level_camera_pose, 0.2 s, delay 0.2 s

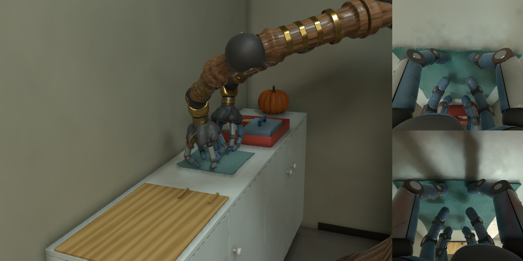R 96 603 1717, -12 96 -25, 35 -19 -92, 59, tips 0 -39 179, 40 0 179, 0 40 179, -39 0 179. L 21 603 1564, 11 96 25, -93 19 -31, 60, tips 0 40 178, 40 0 179, 0 -40 179, -39 0 179. Base. Camera 1391, -1 29 96, 100 4 0
R524651679488596475535481408059t500500500i500500500m500500500r500500500 L505651641511596525407519469060t500500500i500500500m500500500r500500500 B500500500

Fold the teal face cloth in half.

R524652679488596475535481408053t500504500i496499500m500495500r505500500 L505651641512596525407519469054t500497501i495501501m500505500r505500500
